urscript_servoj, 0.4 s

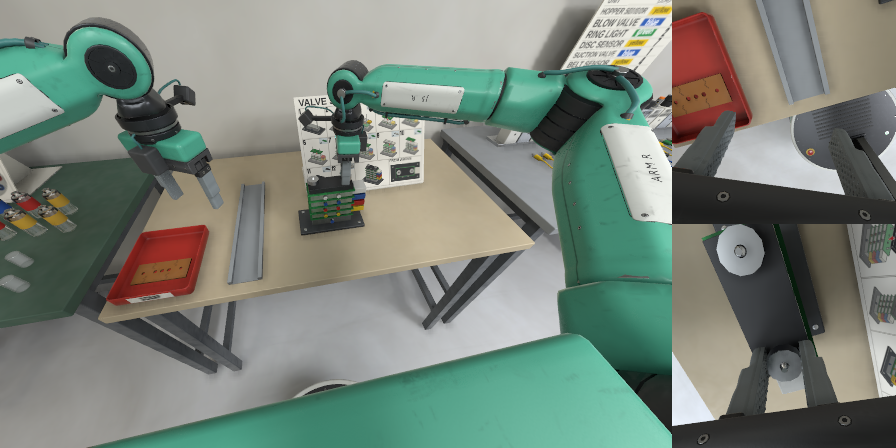R joints 107 32 -99 94 -76 88 -22, 610 -131 154, 0 0 -100, 99 -14 0, 26. L joints 104 44 -81 112 107 -103 -136, 500 180 227, 0 0 -100, -46 -89 0, 80. Torso joints 528. Base. Camera 134 -14 499, 67 -13 -73, -19 -98 0
servoj([1.8653, 0.5606, -1.7328, 1.6386, -1.3257, 1.5434, -0.3782]) # right
rq_move(195) # right
servoj([1.8230, 0.7639, -1.4130, 1.9629, 1.8659, -1.8042, -2.3722]) # left
rq_move(70) # left
set_torso([0.528])
set_base([0.000, 0.000, 0.0000])

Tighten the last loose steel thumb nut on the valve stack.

servoj([1.9278, 0.5517, -1.8181, 1.6386, -1.2709, 1.5023, 0.5433]) # right
rq_move(255) # right
servoj([1.8260, 0.7633, -1.4114, 1.9635, 1.8692, -1.8063, -2.3698]) # left
set_torso([0.527])
set_base([0.000, 0.000, -0.0002])
